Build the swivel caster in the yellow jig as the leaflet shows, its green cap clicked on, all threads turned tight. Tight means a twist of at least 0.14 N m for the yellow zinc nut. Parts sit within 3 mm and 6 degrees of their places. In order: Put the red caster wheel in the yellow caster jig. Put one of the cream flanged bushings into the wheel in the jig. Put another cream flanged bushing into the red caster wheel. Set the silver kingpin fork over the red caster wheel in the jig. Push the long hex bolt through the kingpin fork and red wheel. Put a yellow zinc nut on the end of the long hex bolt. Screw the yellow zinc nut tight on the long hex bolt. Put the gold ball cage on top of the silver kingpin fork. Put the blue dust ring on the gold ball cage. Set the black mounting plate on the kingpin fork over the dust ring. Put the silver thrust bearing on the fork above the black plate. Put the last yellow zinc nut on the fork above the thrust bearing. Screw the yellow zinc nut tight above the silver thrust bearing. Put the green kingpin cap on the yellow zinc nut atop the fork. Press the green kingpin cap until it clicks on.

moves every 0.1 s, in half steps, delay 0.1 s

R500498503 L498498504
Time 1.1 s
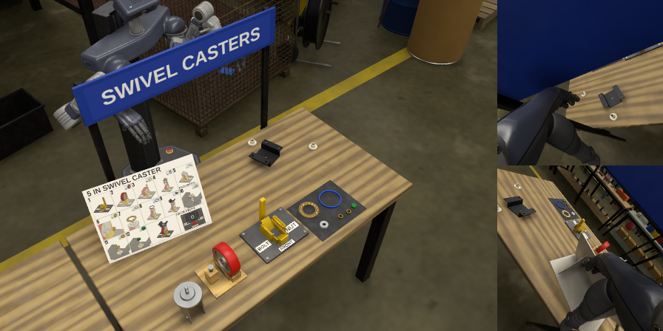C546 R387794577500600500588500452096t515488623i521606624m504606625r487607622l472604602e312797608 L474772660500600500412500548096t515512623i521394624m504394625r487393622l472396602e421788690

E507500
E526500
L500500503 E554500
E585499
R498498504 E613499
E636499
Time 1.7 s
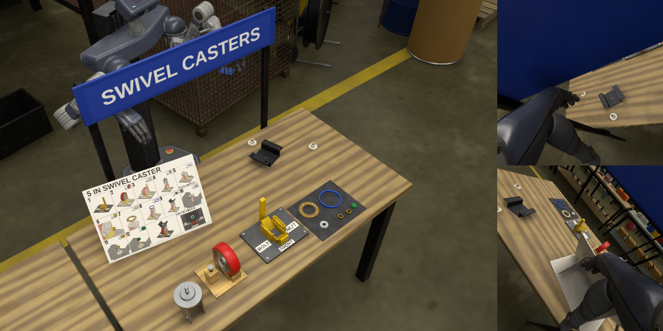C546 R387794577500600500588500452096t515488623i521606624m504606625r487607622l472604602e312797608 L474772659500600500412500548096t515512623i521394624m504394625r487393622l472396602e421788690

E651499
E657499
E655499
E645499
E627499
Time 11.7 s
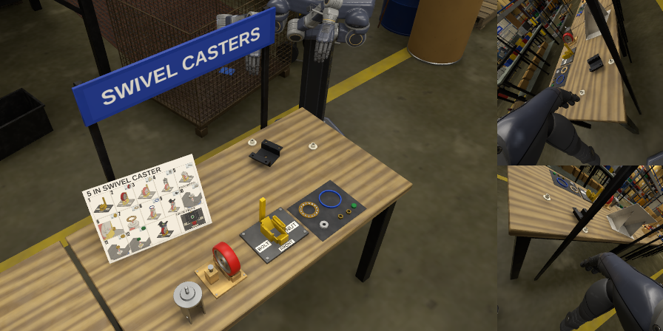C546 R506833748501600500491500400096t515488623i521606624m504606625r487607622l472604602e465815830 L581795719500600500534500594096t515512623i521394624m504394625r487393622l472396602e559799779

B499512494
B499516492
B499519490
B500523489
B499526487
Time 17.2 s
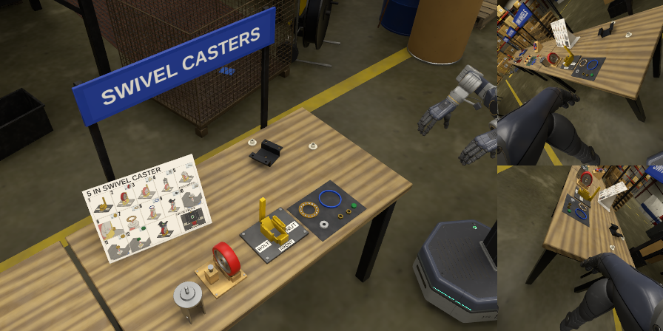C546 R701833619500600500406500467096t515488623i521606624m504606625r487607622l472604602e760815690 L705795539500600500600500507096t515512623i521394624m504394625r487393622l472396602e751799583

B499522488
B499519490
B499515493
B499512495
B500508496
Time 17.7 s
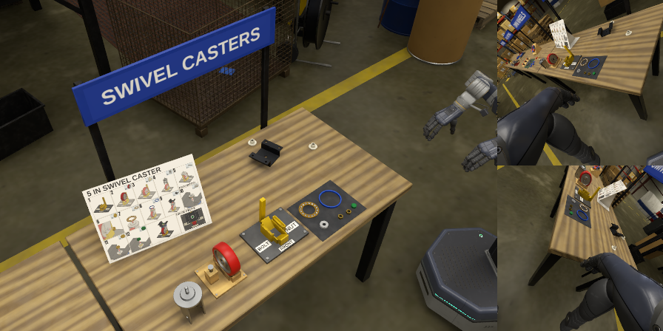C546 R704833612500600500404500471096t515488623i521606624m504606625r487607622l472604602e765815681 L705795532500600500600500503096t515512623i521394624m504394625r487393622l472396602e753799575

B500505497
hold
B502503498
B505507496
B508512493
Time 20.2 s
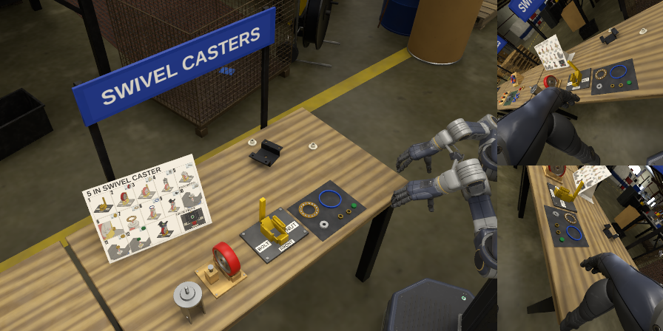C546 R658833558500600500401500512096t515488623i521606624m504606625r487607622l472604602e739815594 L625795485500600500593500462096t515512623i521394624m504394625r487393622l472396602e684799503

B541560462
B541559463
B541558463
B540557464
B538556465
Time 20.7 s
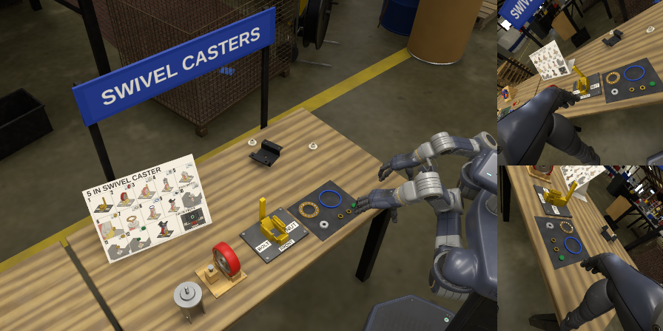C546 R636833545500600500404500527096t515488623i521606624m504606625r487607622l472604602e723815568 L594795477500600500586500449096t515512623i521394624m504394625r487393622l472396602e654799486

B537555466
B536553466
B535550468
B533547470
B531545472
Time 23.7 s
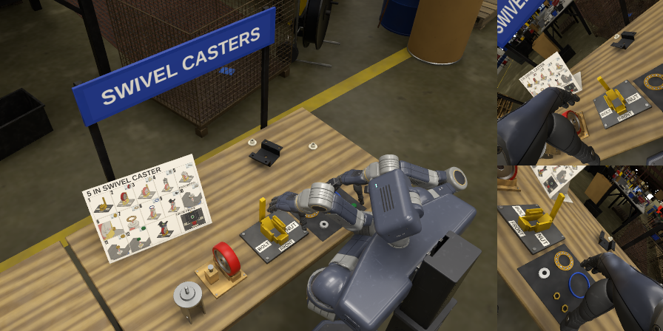C546 R589833528500600500415500553096t515488623i521606624m504606625r487607622l472604602e681815528 L529795475500600500568500427096t515512623i521394624m504394625r487393622l472396602e593799467

E370525
E395520
E428514
hold
hold
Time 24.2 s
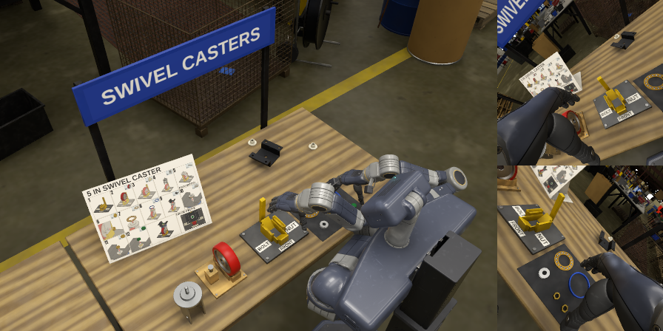C546 R589833528500600500415500553096t515488623i521606624m504606625r487607622l472604602e681815528 L529795475500600500568500427096t515512623i521394624m504394625r487393622l472396602e593799467

hold
hold
hold
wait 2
R500496497 L500496497
R500486497e501490498 L500488497e500490500
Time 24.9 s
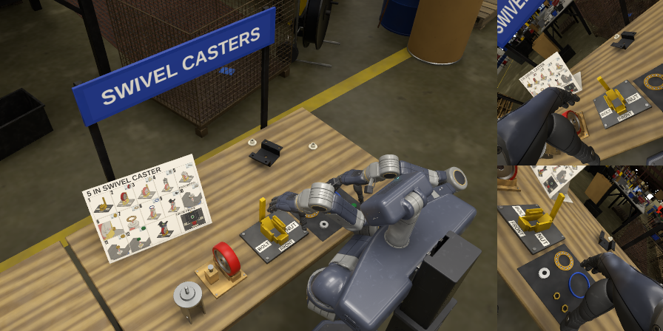C546 R589832528500600499415500553096t515488623i521606624m504606625r487607622l472604602e681815528 L529795475500600500568500427096t515512623i521394624m504394625r487393622l472396602e593799467

R500472497e501474498 L501474496e501474498
R500460497e501462498 L501460496e500462500
R501450496e499454502 L500450497e499452502
R500444497e499450504 L500444497e499448502
R500452497e499456502 L500452497e499454502
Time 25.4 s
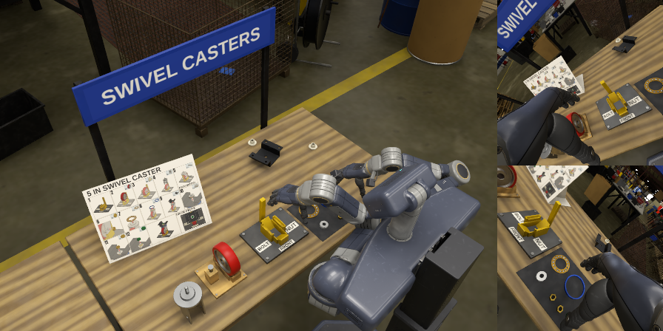C546 R589821528500600500415500553096t515488623i521606624m504606625r487607622l472604602e681803528 L529783475500600500568500427096t515512623i521394624m504394625r487393622l472396602e593788467

R500456497e500460500 L500458497e500460500
R500458497e501460498 L500460497e500460500
R500456497e500458500 L501456496e500458500
R500458497e501460498 L499460494e500460500
R500464497e503464497 L498466496e501466498
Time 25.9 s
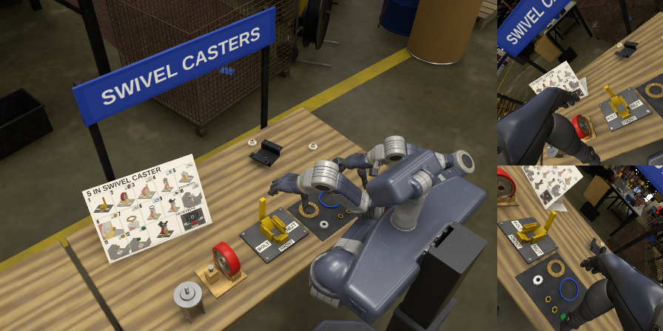C546 R589809528500600500415500553096t515488623i521606624m504606625r487607622l472604602e681792528 L529772475500600500568500427096t515512623i521394624m504394625r487393622l472396602e593776467

R500474497e503474493 L500476497e504474498
hold
hold
L500498497
hold
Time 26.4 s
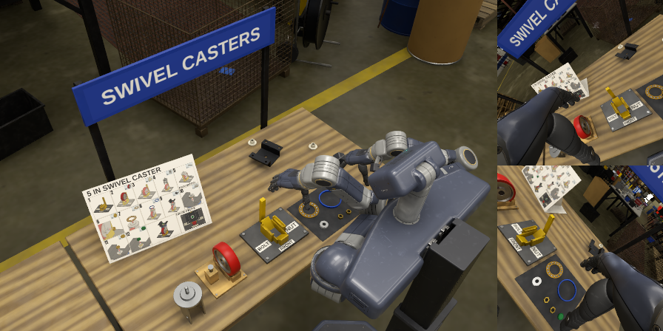C546 R589806528500600499415500553096t515488623i521606624m504606625r487607622l472604602e681788528 L529769475500600500568500427096t515512623i521394624m504394625r487393622l472396602e594773467

hold
hold
L500498497502500501500
L496494499502502504500
L489490504504504508500e487508510
L484486507504506514500e479514514
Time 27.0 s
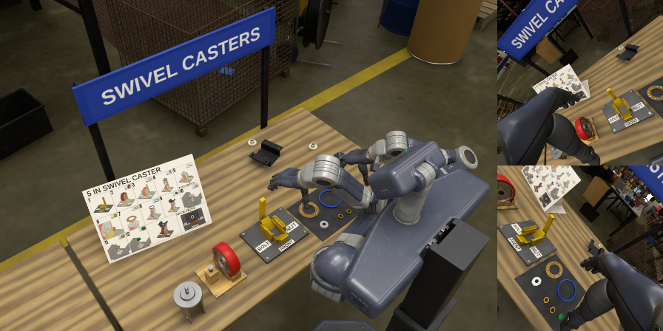C546 R589806528500600500415500553096t515488623i521606624m504606625r487607622l472604602e681788528 L528767476497600501567503426096t515512623i521394624m504394625r487393622l472396602e592773468

L477482509506506518500e476514514
L474476513507508523500e472518516
L470472514506512528500e461520520
L468468518505514532500e451524522
L466464519504514537500e447528521
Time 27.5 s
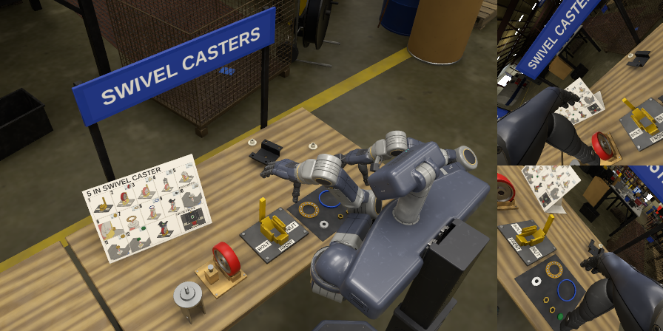C546 R589806528500600500415500553096t515488623i521606624m504606625r487607622l472604602e681788528 L520760481473596507556522420096t515512623i521394624m504394625r487393622l472396602e583778473

L465462521503516541500e440532520
L465458523501520547500e436534518
L467456528495522550500e431536516
L472458529491522552500e424536511
L475462531487524557500e417540504
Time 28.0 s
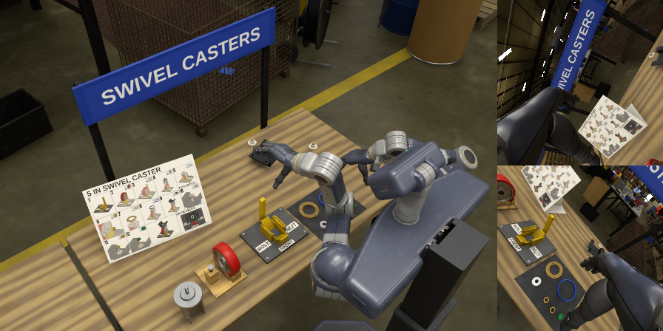C546 R589806528500600500415500553096t515488623i521606624m504606625r487607622l472604602e681788528 L509748489436575513526538411096t515512623i521394624m504394625r487393622l472396602e564787478

L478470536482526557500e413546499
L484480541476528558500e409546491
L488490547472530557500e410546484
L491506549467534556500e408546474
L492524551461536554500e405546464
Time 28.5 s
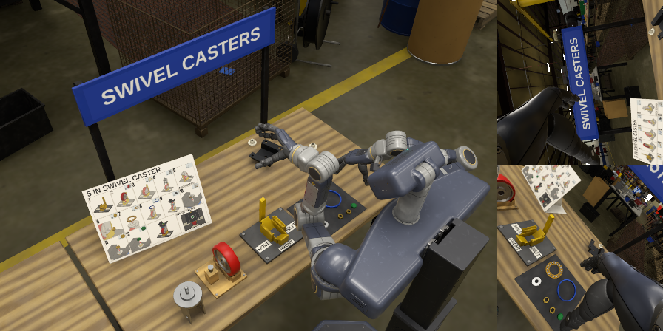C546 R589806528500600500415500553096t515488623i521606624m504606625r487607622l472604602e681788528 L504744504408531524479511403096t515512623i521394624m504394625r487393622l472396602e539800474

L495540550460536550500e410546455
L496556549457538543500e414542448
L496572543455540533500e417536443
L491584536458538523500e421530438
L487590528460536511500e424520435
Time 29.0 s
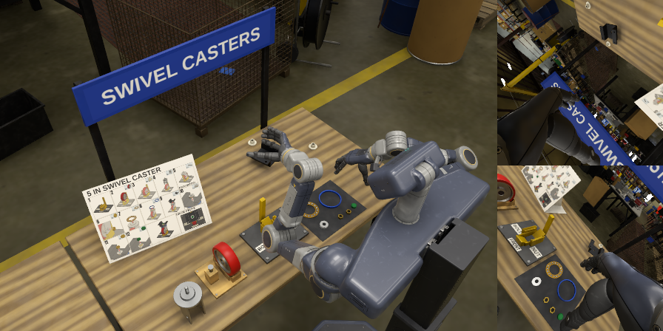C546 R589806528500600500415500553096t515488623i521606624m504606625r487607622l472604602e681788528 L503759517412514545453466419096t515512623i521394624m504394625r487393622l472396602e515810460

L482590516462530500500e426508435
L475588503464522487500e429496435
L466586491465516477500e431488433
L459580477467508471500e435482431
L455574463469500465500e440478428
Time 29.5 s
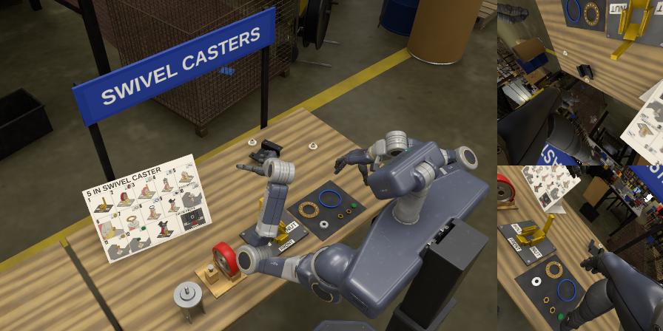C546 R589806528500600499415500553096t515488623i521606624m504606625r487607622l472604602e682788527 L495785518426542552433450445096t515512623i521394624m504394625r487393622l472396602e496809441

L455570453470494460500e445474425
L457564445472490459500e451474424
L459558436473488457500e459476423
L463550431476484457500e468476425
L467542429478482457500e475478426
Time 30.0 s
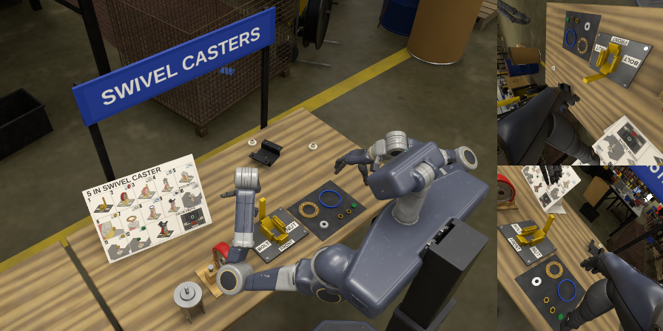C546 R589806528500600500415500553096t515488623i521606624m504606625r487607622l472604602e682788527 L484804501446579529422465449096t515512623i521394624m504394625r487393622l472396602e484803420

L472534430482480459500e480476430
L475528433483480461500e486480432
L478522435486480463500e491482438
L482514439489480466500e494480441
L485508446490480468500e498482449
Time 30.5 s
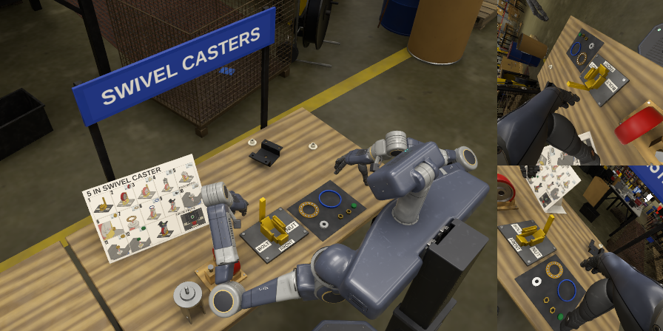C546 R589806528500600500415500553096t515488623i521606624m504606625r487607622l472604602e681788528 L478812483475597508423486437096t515512623i521394624m504394625r487393622l472396602e480797401

L487506453491482472500e500486456
L490504458493484477500e500486462
L492500465496486479500e502490468
L494500472497488485500e503494474
L496500479499492489500e502496481
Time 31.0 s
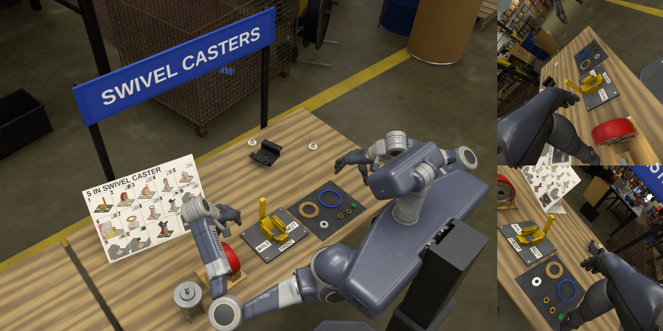C546 R589806528500600500415500553096t515488623i521606624m504606625r487607622l472604602e681788528 L476814472496600501432498427096t515512623i521394624m504394625r487393622l472396602e481794390

L497500487499494492500e500496490
L498498493
hold
hold
hold
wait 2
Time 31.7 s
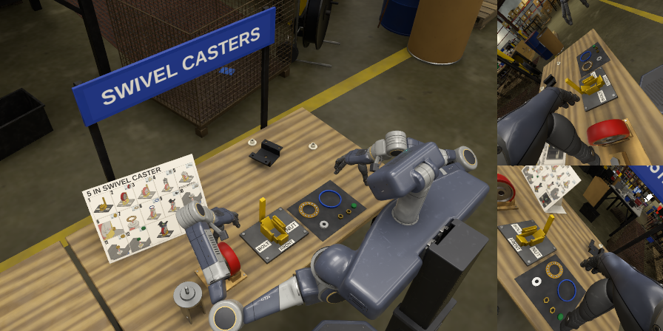C546 R589806528500600500415500553096t515488623i521606624m504606625r487607622l472604602e681788528 L475813470500600500434500425096t515512623i521394624m504394625r487393622l472396602e481794388

L506500499
hold
hold
hold
B502503497
B507512487
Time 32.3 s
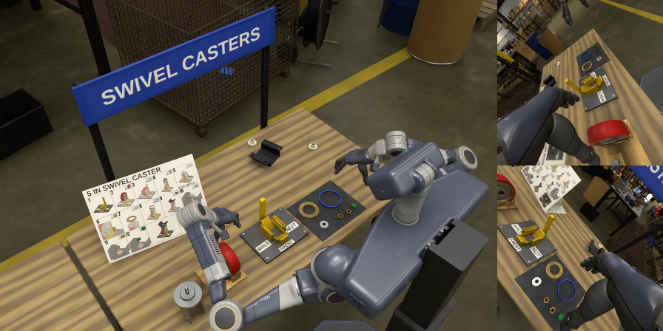C546 R589806528500600500415500553096t515488623i521606624m504606625r487607622l472604602e681788527 L476813471500600500433500425096t515512623i521394624m504394625r487393622l472396602e480794389

L498500499 B513523476
B515527472
B511521479
hold
hold
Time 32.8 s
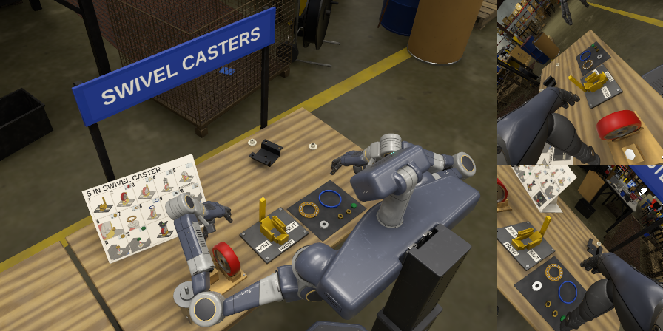C546 R583806526501600500420501559096t515488623i521606624m504606625r487607622l472604602e677788519 L465815477501600500428501430096t515512623i521394624m504394625r487393622l472396602e466794395

hold
hold
hold
hold
hold
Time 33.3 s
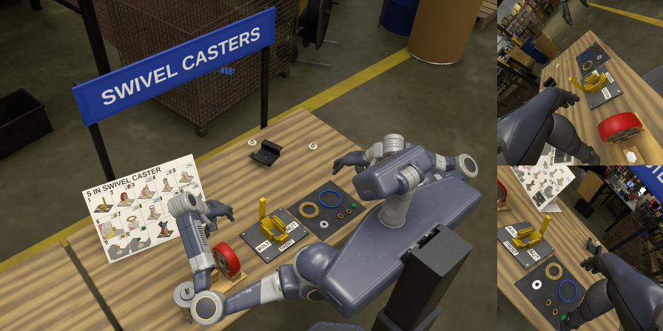C546 R585806526500600500419500559096t515488623i521606624m504606625r487607622l472604602e677788519 L468814477500600500428500430096t515512623i521394624m504394625r487393622l472396602e467794395

hold
hold
hold
hold
Lr500504501
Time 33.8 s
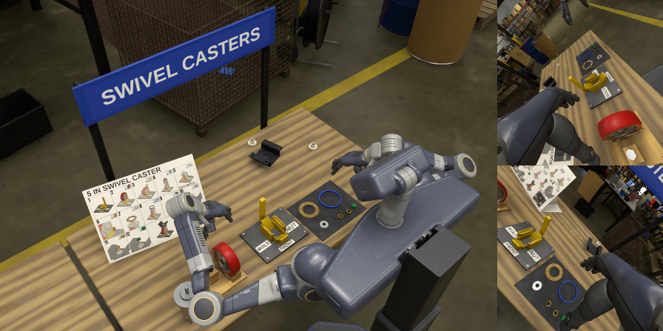C546 R586806526500600500419500559096t515488623i521606624m504606625r487607622l472604602e677788519 L468813477500600500428500430096t515512623i521394624m504394625r487393622l472396602e467794395

Li501500500m501500500r500524499l501512505
Li502500500m502500500r501558481l505543504
Lr502560455l507563481
Li502500500r502539450l505551457
Ll503524457
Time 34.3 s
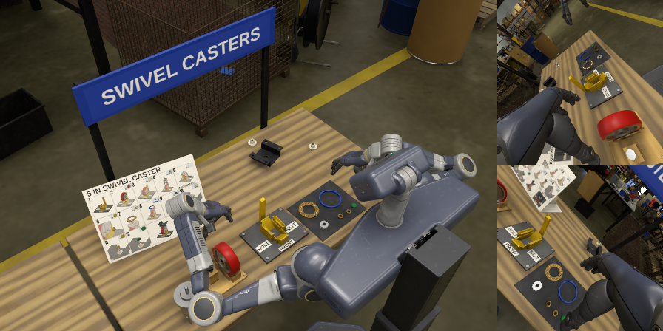C546 R585806526500600500419500559096t515488623i521606624m504606625r487607622l472604602e677788519 L468814477500600500428500430096t515512623i523394624m506394625r489456592l477451598e467794395

Lr501501488
Ll500499491
L505504496500502500500t500495501i500509501m500506500r501500495l500499495
L516518487500506500500t500488501i500515501m500512500r500500496
L528536478500510500500i500514500m500512500
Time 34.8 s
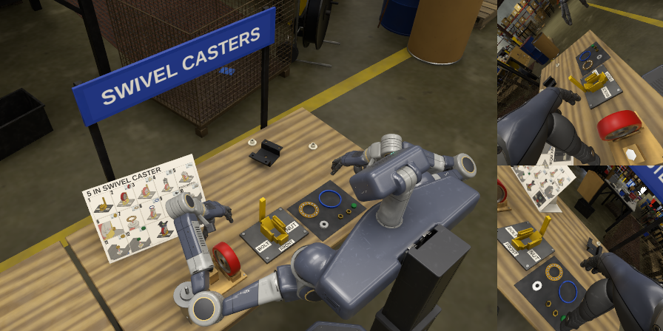C546 R585806526500600500419500559096t515488623i521606624m504606625r487607622l472604602e677788519 L469815477500600500427500431096t515510624i524400625m506397625r490460568l478461560e468795394

L530554475500512500500t500487500i500511500m500512500
L526564479500510500500t500488500i500505500m500512500
L516556487500506500500t500493500i500506500m500506500e515528486
L507538493t500494500m500505500
L502518497t500496500i500502500m500501500r500500499
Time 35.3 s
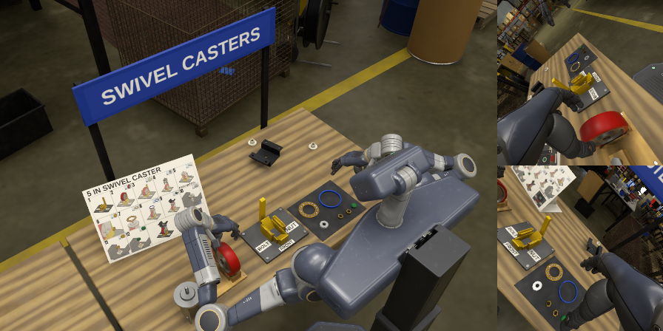C546 R585806526500600500419500559096t515488623i521606624m504606625r487607622l472604602e677788519 L475829472500600500422500437063t515492624i524415625m506414625r490460567l478461559e472804390

Lt500499500i500501500
Lt500499500m500502500
hold
hold
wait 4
L502514497500502500500
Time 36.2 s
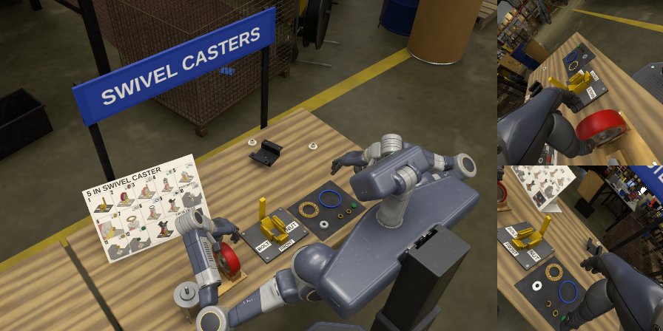C546 R585806526500600500419500559096t515488623i521606624m504606625r487607622l472604602e677788519 L475830472500600500422500437058t515490624i524417625m506417625r490460566l478461559e472805390

L501528496
L499530497
L499524497
L501514498
hold
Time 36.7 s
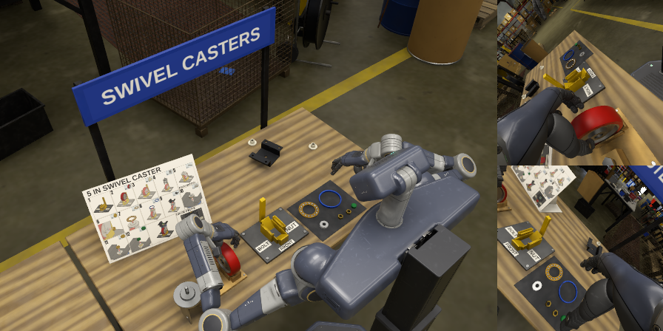C546 R585806526500600500419500559096t515488623i521606624m504606625r487607622l472604602e677788519 L475837472500600500422500438058t515490624i524417625m506417625r490460566l478461559e474808389

hold
Lt500496500i500504500m501504500
Lt500495500i500505500m501505500
Lt500495500i500505500m500505500
Lt500496500i500505500m500505500
Lt500496500i500505500m500505500
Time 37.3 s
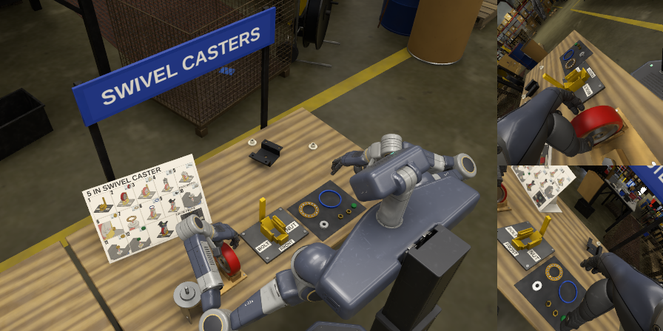C546 R585806526500600500419500559096t515488623i521606624m504606625r487607622l472604602e677788519 L475837472500600500422500438047t515485624i524422625m506422625r490460566l478461559e474808389

Lt500496500i500505500m500505500
Lt500496500i500505500m500505500
Lt500496500i500505500m500505500
Lt500496500i500505500m500505500
Lt500496500i500499500m500501500
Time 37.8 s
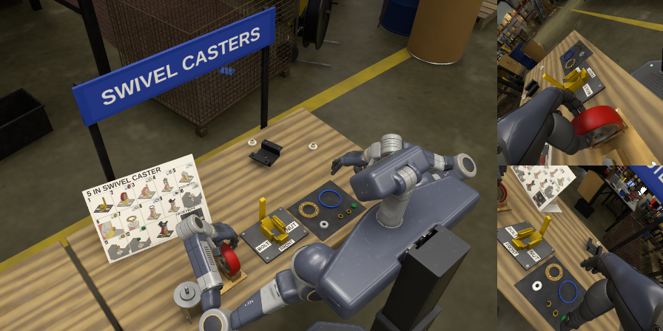C546 R585806526500600500419500559096t515488623i521606624m504606625r487607622l472604602e677788519 L475837472500600500421500438035t515479624i524429625m507429626r490460566l478461559e474808389

Lt500494499i500503499m500503499
Lt501481496i499509498m499509497r500499498l501499498
Lt502470490i498516496m499515494r500500497
Lt503468489i498517495m499517493r500500497l501499497
L501496498t503467488i498518495m500518493r500500497
L501486498t503468489r500500497l500500498
L501472498r500500497l500500498
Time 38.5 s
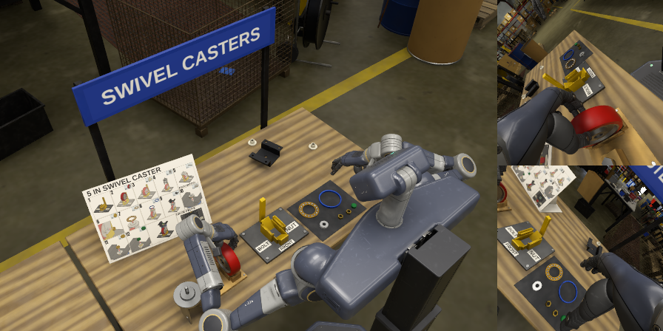C546 R585806526500600500419500559096t515488623i521606624m504606625r487607622l472604602e677788519 L474837472500600500422500438032t515477624i524430625m507430625r490460562l479460556e474808389

L501454498r500500497l500500498
L504446498e485470504
L504444498t504467488r500499497l500499498
L503454499
L503474499
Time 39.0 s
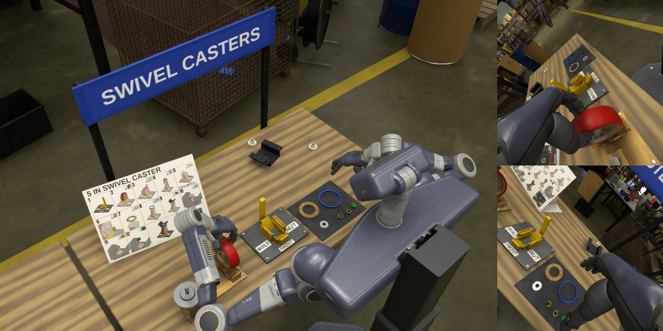C546 R585806526500600500419500559096t515488623i521606624m504606625r487607622l472604602e677788519 L475825472500600500421500438032t515477624i524431625m507430625r490459558l478459553e471802390

L501490498r500499499l500499498
hold
hold
L518494513r499499499
L538492529
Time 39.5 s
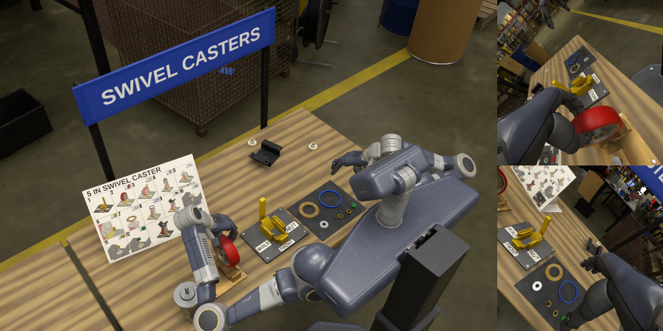C546 R585806526500600500419500559096t515488623i521606624m504606625r487607622l472604602e677788519 L476824473500600500422500438032t516477624i524431625m507431625r490458556l478458551e471802391

L557490544e493498531
L568490552e491494540
L575490557e492494550
L577490561e492494558
L579488562e494492564
